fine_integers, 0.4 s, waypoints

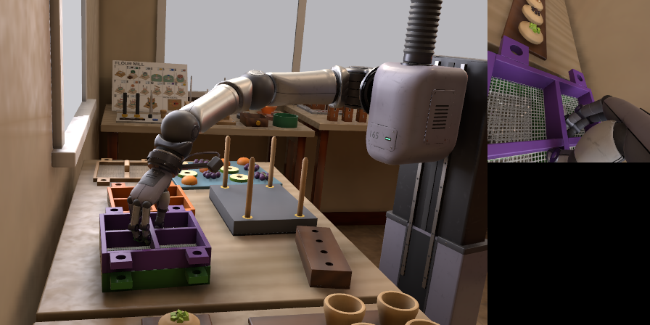R 665 27 59, 0 0 -100, 83 56 0, 19, tips 13 23 104, 20 54 105, 5 55 105, -8 34 49. Base. Camera 933 831 420, -47 -85 -25, -88 47 7
66489,2737,5921,-14734,-27716,-9,1899,1287,2278,10442,1953,5412,10538,549,5461,10522,-825,3380,4874,0,0,0

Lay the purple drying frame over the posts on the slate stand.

66474,2741,8126,-14734,-27716,-4,417,1289,2946,10304,1910,5157,10403,519,5097,10404,-825,3481,4779,-2,1,0
